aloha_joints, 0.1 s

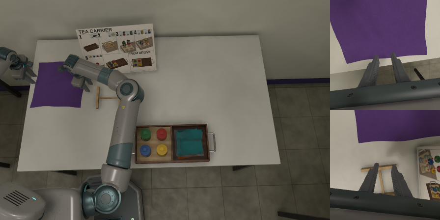R joints 96 21 -103 79 98 -80 -11, 689 -98 105, -1 0 -100, 93 -37 -1, 35. L joints 87 22 -90 52 89 -87 -66, 791 228 83, 0 0 -100, -99 12 0, 33. Torso joints 690. Base. Camera 60 -456 1417, 32 -4 -95, -12 -99 0
[1.517, 0.386, -1.573, 0.914, 1.546, -1.517, -1.159, 0.26, 1.676, 0.362, -1.804, 1.387, 1.713, -1.401, -0.195, 0.27, 0.690, 0.000, 0.000, 0.000]

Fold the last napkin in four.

[1.517, 0.386, -1.573, 0.914, 1.546, -1.517, -1.159, 0.26, 1.625, 0.185, -1.780, 1.110, 1.701, -1.413, -0.442, 0.27, 0.690, 0.000, 0.000, 0.000]
